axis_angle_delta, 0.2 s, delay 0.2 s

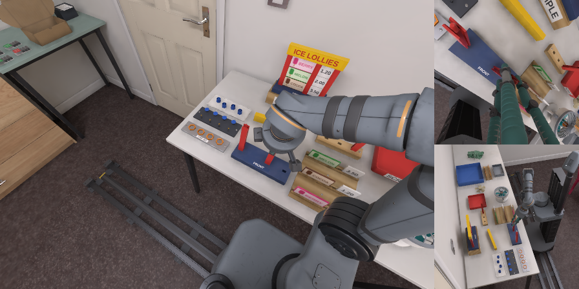R 387 214 149, 41 0 -91, 91 0 41, 33. Base. Camera -1 206 670, 46 29 -84, 54 -84 0

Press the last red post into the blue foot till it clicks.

position: -0.1 -0.1 0.8; rotation: -0.28 -0.96 0.07 0.1; gripper: 3.6
base: 0.0 0.0 0.0
